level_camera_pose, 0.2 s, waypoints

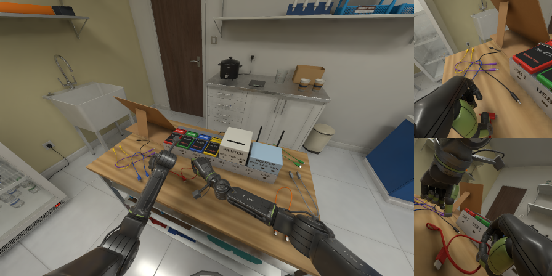R -73 573 468, -47 70 54, -30 -70 64, 0, tips 19 40 105, 20 49 106, 7 45 62, -10 43 56, -22 42 51. L -223 570 479, 12 93 35, 92 3 -39, 15, tips 17 -26 106, 17 -67 107, 7 -44 74, -10 -40 66, -21 -39 59. Base. Head 4 39. Camera 628, 0 63 78, 100 0 0
R482643367453570554470430564000t500500500i500500500m500500500r500500500l500500500 L444643370512593535592503461015t500500500i500500500m500500500r500500500l500500500 B500500500 E500500

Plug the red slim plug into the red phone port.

Rt501517488i504483487 L444643370512593535592503462014t501500500i499499500l501500500 B500500501
